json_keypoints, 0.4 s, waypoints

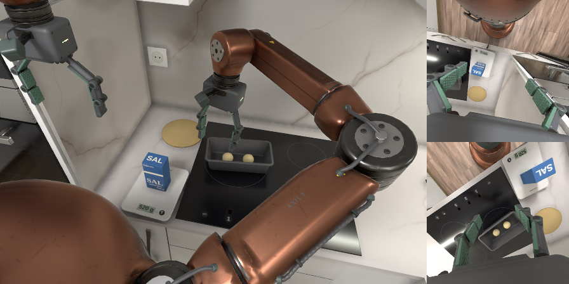R 514 -199 1159, -4 5 -100, 23 97 4, 87. L 342 91 1326, 0 0 -100, 0 100 0, 138. Camera -34 -302 1676, 71 15 -69, 24 -97 4
{"right": {"points": [519.5, -205.6, 1278.8, 502.0, -251.2, 1156.9, 527.0, -147.5, 1161.2]}, "left": {"points": [342.2, 91.5, 1445.7, 342.1, 170.4, 1325.6, 342.2, 12.5, 1325.7]}}

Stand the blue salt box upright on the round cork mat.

{"right": {"points": [513.8, -151.5, 1250.2, 471.0, -168.8, 1128.2, 536.9, -91.2, 1136.9]}, "left": {"points": [342.0, 91.5, 1445.7, 342.0, 170.4, 1325.6, 342.1, 12.4, 1325.8]}}
